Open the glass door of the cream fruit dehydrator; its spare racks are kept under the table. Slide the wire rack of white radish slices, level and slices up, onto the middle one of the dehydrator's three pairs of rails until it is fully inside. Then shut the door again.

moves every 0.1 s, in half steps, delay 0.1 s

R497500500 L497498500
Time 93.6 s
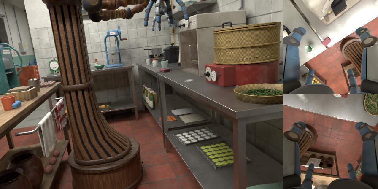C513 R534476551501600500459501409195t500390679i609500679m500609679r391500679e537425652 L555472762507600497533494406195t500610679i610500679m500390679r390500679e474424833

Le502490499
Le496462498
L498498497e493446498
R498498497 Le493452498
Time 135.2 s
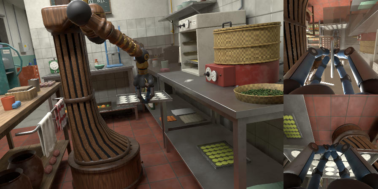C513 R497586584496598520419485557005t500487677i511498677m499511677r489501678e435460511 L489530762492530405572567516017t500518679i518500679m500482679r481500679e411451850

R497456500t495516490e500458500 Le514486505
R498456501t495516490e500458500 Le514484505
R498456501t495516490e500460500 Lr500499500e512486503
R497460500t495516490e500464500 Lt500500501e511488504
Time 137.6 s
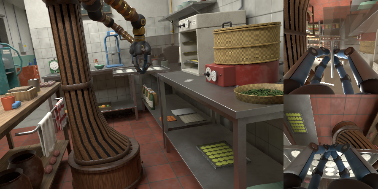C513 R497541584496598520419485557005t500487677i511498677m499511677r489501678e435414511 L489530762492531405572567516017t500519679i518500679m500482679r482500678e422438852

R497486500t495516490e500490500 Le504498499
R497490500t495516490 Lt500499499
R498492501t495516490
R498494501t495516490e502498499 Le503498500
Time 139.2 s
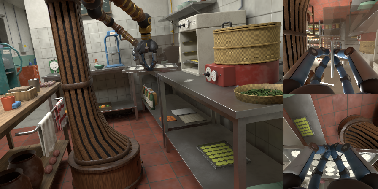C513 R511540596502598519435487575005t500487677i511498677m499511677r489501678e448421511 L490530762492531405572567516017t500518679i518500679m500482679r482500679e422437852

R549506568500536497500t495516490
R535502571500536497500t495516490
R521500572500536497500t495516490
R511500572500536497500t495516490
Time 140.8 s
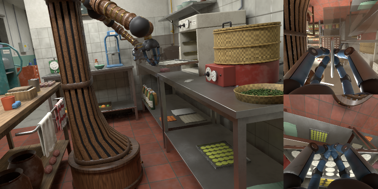C513 R521538664517598505539489591005t500487677i511498677m499511677r489501678e500480554 L489530762492531405572567516017t500519679i518500679m500482679r481500679e422437852

R493452595500516497500t495516490i478517485e570514620
R494448589500512497500t495516490e581472609 Lr499500500
R497448582502510496500t495516490e592424593
R497454572503508498500t495516490e585400581
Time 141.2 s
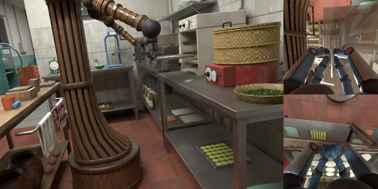C513 R520528685518598501550490586005t500487677i511498677m499511677r489501678e516483580 L489530762492531405572567516017t500519679i518500679m500482679r481500679e422437852

R497462557502506499500t495516490e563414565
R499472538502504499500t495516490e540438547
R498484517t495516490e518468521
Rt495516490
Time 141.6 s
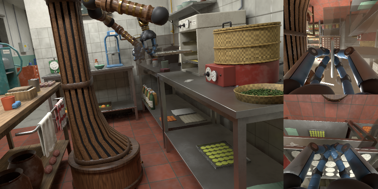C513 R520521697518598500554490583005t500487677i511498677m499511677r489501678e531465595 L489530762492531405572567516017t500519679i518500679m500482679r481500679e422437852

Rt495516490 Lt500499499
Rt495516490
Rt495516490
R499498498500500497500t495516490 Lt500499499
R498498497t495516490
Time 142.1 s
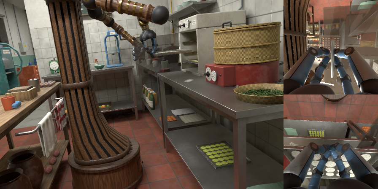C513 R519521696518598501554489583005t500487677i511498677m499511677r489501678e531464595 L489530762492531405572567516017t500519679i518500679m500482679r481500679e422437852

R498498494500500497500t495516490
Rt495516490
Rt495516490
Rt495516490 Lt500499500
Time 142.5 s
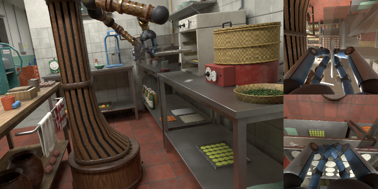C513 R520521696519598501554489583005t500487677i511498677m499511677r489501678e531464595 L489530762492531405572567516017t500519678i518500679m500482679r481500679e422437852

Rt495516490
R510496500t495516490e507480500 Lr500501501
R527498502t495516490e516454498
R544498505t495516490e514454499
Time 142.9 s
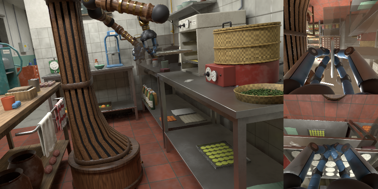C513 R522521696519598501554489583005t500487677i511498677m499511677r489501678e531462595 L489530762492531405572567516017t500519679i518500679m500482679r481500679e422437852

R556498508t495516490e508474497
R562498509t495516490e503488498
R565498507t495516490e504488502 Lr499500501
R566498508t495516490r529490478
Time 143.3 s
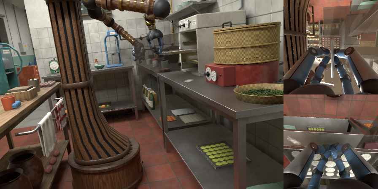C513 R534521699518598500554490583005t500487677i511498677m499511677r489501678e534455595 L489530762492531405572567516017t500519679i518500679m500482679r482501679e422437852

R564500509t495516490 Lr499499500
R564500509t495516489 Lr498499500
R566498508t495516489e506488511
R566498508t495516490e506488515
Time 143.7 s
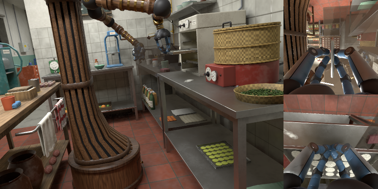C513 R550522701518598500554490583005t500487677i511498677m499511677r489500678e534454596 L489530762492531405572567516017t500519679i518500679m500482679r482500679e422437852

R564500509t495516490e505494516
R558502507t495516490e505496516
R549500506t495516490e505496516
R544500505t495516490e500512517
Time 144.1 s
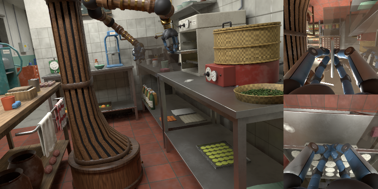C513 R564523704518598500554490583005t500487677i511498677m499511677r489500678e536452599 L489530762492531405572567516017t500519679i518500679m500482679r481500679e422436852

R541502504t495516490e499518518
R538504504t495516490e502508519
R536504505t495516490e503500518
R525502504t495516490
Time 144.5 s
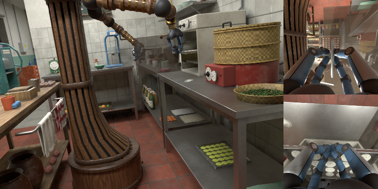C513 R573524705518598500554490583005t500487677i511498677m499511677r489500678e536453603 L489530762492531405572567516017t500519679i518500679m500482679r481500679e422436852

Rt495516490
Rt495516489
R498496497t495516490
R498498497500500500500t496515491i479511486m503467474r527496481
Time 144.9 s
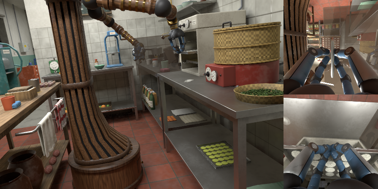C513 R576524706518598501554489583005t500487677i511498677m499511677r489500678e536453604 L489530762492531405572567516017t500519679i518500679m500482679r481500679e422436852

Rt498507497i490507495m503484490r513496493
Rt500499500i501500500m501500500r499500500
Rm500501500
Rt500499499i502500499m500501499r499500499
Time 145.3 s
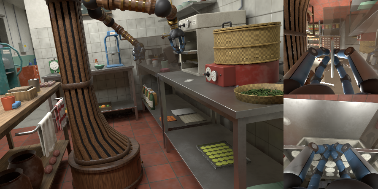C513 R576524706518598500554490583008t500485678i512497678m499513678r487501679e536453604 L489530762492531405572567516017t500519679i518500679m500482679r481500679e422436852

Rt500498499i502500499m501501499r499500499 Lt500498500
Rt500497499i504500500m501503499r497499499 Lr499500500
Rt500490500i512502501m501511500r488499499
Rt500489502i510502502m501513501r487499500 Lr500501500
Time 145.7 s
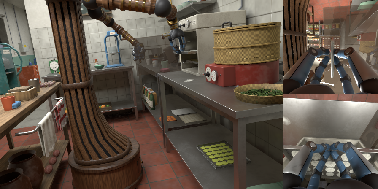C513 R576524706518598500554490583014t500482677i515497677m499515677r485501678e536453604 L489530762492531405572567516017t500518679i518500679m500482679r481500679e422436852

Rt500494502m501509502r491500501 Lt500499499r501500500
Rt500500501i503501501m501503501r497500501
R500498497504502495500t500502500
R503498500507504490500m500499500
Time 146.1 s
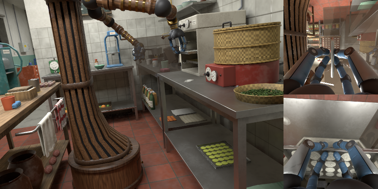C513 R576524706519598501554489583031t500475679i524499679m500526679r475500679e536453604 L489530762492531405572567516017t500518679i518500679m500482679r481500679e422436852

R506498501508504481500
R507496500508502474500
R507496500507498470500
R507496500506496468500e496502481
